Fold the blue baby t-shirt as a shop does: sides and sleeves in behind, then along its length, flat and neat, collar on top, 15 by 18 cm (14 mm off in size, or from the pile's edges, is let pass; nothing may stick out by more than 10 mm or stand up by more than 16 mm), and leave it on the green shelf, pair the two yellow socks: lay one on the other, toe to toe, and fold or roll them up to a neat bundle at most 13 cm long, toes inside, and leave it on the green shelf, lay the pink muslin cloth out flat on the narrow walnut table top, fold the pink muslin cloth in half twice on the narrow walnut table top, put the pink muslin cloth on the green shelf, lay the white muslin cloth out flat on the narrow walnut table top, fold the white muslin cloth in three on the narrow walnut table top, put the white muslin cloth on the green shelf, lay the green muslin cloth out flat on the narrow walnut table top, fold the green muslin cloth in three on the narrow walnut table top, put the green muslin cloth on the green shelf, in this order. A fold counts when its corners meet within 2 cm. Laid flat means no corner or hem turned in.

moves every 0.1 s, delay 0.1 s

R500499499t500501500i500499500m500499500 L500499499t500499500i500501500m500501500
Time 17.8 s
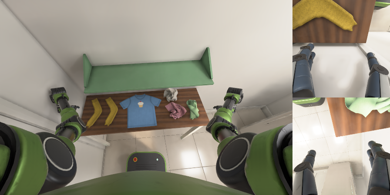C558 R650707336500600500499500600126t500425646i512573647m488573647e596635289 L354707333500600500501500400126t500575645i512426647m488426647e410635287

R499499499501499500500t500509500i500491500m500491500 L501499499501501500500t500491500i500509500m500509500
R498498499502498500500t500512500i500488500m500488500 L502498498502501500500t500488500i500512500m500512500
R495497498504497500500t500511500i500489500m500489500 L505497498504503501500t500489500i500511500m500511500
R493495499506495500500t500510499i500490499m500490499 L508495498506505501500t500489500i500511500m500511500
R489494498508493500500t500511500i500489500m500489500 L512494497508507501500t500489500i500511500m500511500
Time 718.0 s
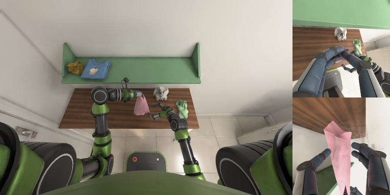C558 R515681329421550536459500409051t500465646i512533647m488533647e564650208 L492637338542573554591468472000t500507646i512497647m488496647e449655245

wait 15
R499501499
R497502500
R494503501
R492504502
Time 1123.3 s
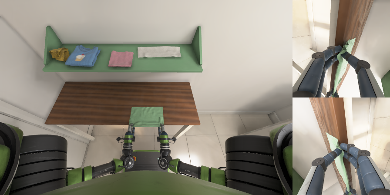C559 R526703308494547588493588453000t500493647i512506648m488506648e597646229 L472703308506547588493412547000t500507647i512494648m488494648e401646227

R500500500t500522488i500483492m500482491 Lt500481490i500512493m500514493
Rt500527484i500478489m500477488 Lt500474484i500518489m500520489
Ri500479489 Lt500473483i500520489m500522488
hold
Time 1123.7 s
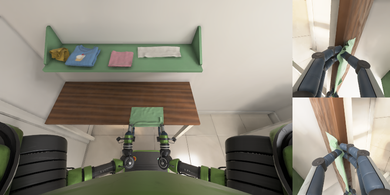C559 R526703308494547588493588453000t500495647i512504647m488505648e597646229 L472703308506547588493412547000t500505646i512495647m488494648e401646227

hold
R500499500499500500500 L500500500499500500500
R500498500498500500500 L500499500498500500500
R500496501496500500500 L500497501496500500500
R501495501494500501500 L500495501494500500500
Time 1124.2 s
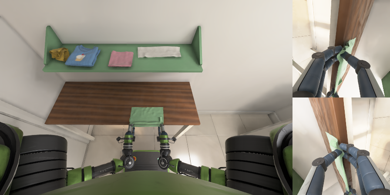C559 R526702308494549587493587451000t500495646i512504647m488505648e597645228 L472702308506549587493413549000t500505646i512495647m488494648e401645227

R501493502491500501500 L500492502491500500500
R500491502489500501500 L500490502489500500500
R500489503486500501500 L500488503486500499500
R500487504485500501500 L500487504485500499500
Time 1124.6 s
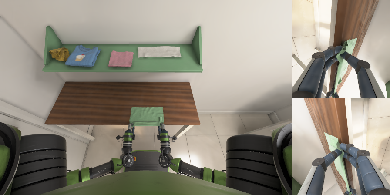C559 R526700309494558581493581442000t500495646i512504647m488505648e599643223 L472700309506558581492419558000t500504646i512495647m488494648e399644222

R501485506484500501500 L500486507484500499500
R501484508483500500500 L500485508483500500500
R501484510483500500500 L500484510483501500500
R500484512483499500500 L501484511483501500500
